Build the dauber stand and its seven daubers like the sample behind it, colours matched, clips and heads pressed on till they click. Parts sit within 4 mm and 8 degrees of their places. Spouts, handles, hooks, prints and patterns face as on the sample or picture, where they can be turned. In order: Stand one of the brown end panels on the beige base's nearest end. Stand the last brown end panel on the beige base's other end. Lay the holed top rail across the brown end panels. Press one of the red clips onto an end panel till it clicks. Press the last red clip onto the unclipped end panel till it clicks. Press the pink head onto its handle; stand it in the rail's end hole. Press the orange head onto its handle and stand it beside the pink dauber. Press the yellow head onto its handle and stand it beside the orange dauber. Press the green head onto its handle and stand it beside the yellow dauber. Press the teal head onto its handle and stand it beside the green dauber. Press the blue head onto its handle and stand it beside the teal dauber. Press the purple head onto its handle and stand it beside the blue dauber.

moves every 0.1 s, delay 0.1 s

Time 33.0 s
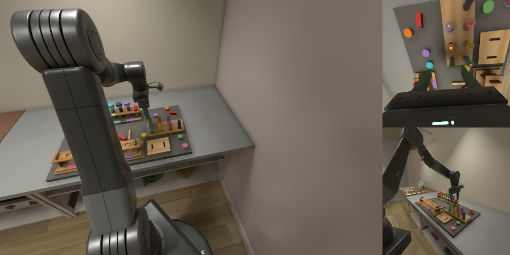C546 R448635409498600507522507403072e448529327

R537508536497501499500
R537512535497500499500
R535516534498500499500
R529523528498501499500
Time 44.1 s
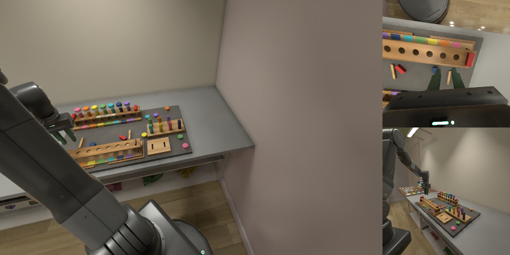C546 R375635358500600500413500450026e421522299

R543513527500483500500
R543515527501483500500
R542517527501483500500
R541518526500484499500
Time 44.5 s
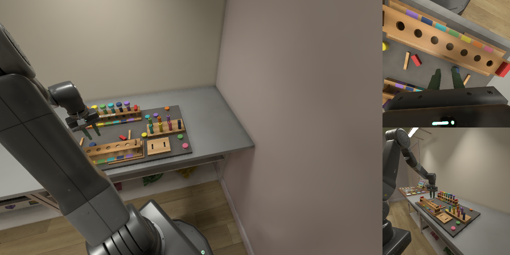C546 R393641370499600500429499429026e426523307

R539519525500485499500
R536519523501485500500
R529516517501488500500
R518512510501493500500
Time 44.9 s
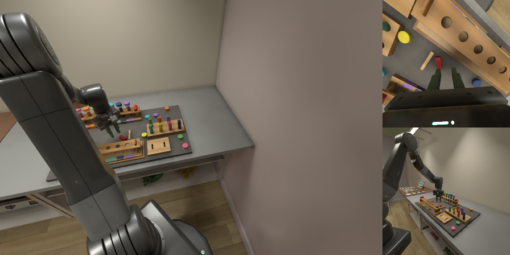C546 R408650380499600500446499416026e429527317

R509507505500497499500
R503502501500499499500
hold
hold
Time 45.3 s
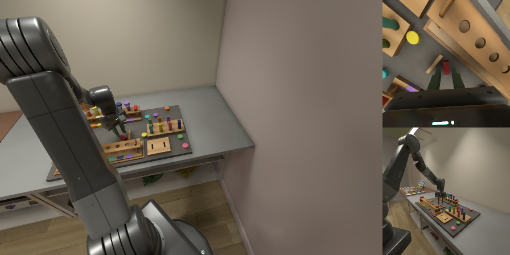C546 R411652382500600500448500414026e429528319

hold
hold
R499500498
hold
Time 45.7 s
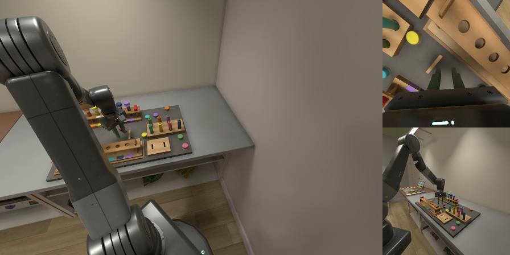C546 R411652382500600500448500414026e429528319

hold
hold
R499498505500500500504
R497497511
R493496521
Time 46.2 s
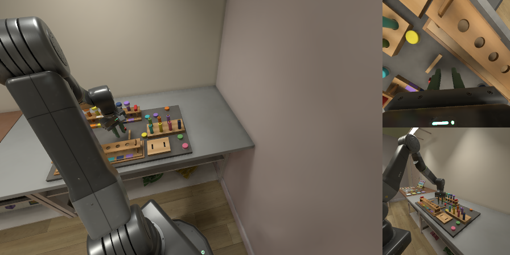C546 R410652384500600500448500414026e428529320

R491495530
R491497531
R491499527
R494502518
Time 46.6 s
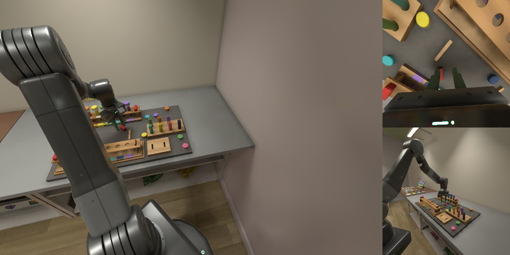C546 R406650396500600499448500414030e426535327

R497504509
R499502503
hold
hold
